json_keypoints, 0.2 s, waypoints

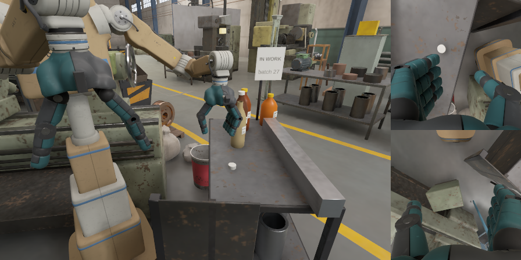R 652 8 338, 0 0 -100, 0 100 0, 156, tips 0 -96 181, 43 93 184, 14 93 184, -14 93 184, -43 93 184. L 449 485 181, 4 -4 -100, -37 -93 2, 77, tips 0 58 181, 43 -45 184, 14 -45 184, -14 -45 184, -43 -45 184. Camera 1091 -8 539, -78 47 -42, 52 85 -2
{"right": {"points": [652.0, 8.6, 458.4, 651.8, -79.9, 338.6, 652.1, 96.5, 338.2], "thumb": [0.0, -95.8, 180.6], "index": [42.7, 92.8, 183.7], "middle": [14.2, 92.8, 183.7], "ring": [-14.2, 92.8, 183.7], "little": [-42.7, 92.8, 183.7]}, "left": {"points": [444.9, 489.6, 300.5, 431.6, 439.7, 181.8, 467.2, 530.2, 179.6], "thumb": [0.0, 57.8, 181.0], "index": [42.7, -45.3, 183.9], "middle": [14.2, -45.3, 183.9], "ring": [-14.2, -45.3, 183.9], "little": [-42.7, -45.3, 183.9]}}

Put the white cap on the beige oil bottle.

{"right": {"points": [652.4, 8.5, 458.2, 651.9, -80.0, 338.4, 652.3, 96.4, 338.0]}, "left": {"points": [471.4, 498.7, 256.2, 460.8, 461.6, 135.6, 495.6, 534.4, 137.2], "thumb": [0.0, 46.8, 181.0], "index": [42.7, -39.3, 183.9], "middle": [14.2, -39.3, 183.9], "ring": [-14.2, -39.3, 183.9], "little": [-42.7, -39.3, 183.9]}}
